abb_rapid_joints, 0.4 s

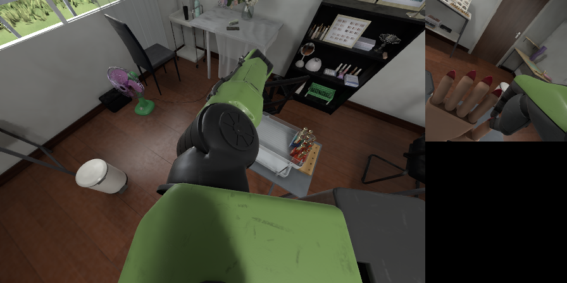R joints -60 71 43 72 40, 113 -624 917, 13 4 -99, 79 61 13, 0, tips 13 39 124, 17 54 126, 6 45 63, -10 43 56. Torso joints 819. Base. Head -82 60. Camera 59 -65 1557, 7 -49 -87, -99 -14 0
MoveAbsJ [-59.6,71.4,42.8,72.2,39.7], vmax, fine, tool0;
g_MoveTo 0.0;
Set_thumb [12.9,38.8,124.2];
Set_index [17.0,54.0,125.6];
Set_middle [6.4,44.7,62.8];
Set_ring [-9.9,42.7,55.5];
Set_torso [818.9];
Set_base [0.0,0.0,0.0];
Set_head [-81.8,60.5];

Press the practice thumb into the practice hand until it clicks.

MoveAbsJ [-59.8,71.8,42.2,73.6,40.3], vmax, fine, tool0;
g_MoveTo 19.6;
Set_thumb [14.4,20.4,124.3];
Set_index [14.8,73.1,125.6];
Set_middle [6.4,42.7,68.5];
Set_ring [-9.9,41.6,60.8];
Set_head [-81.6,60.5];
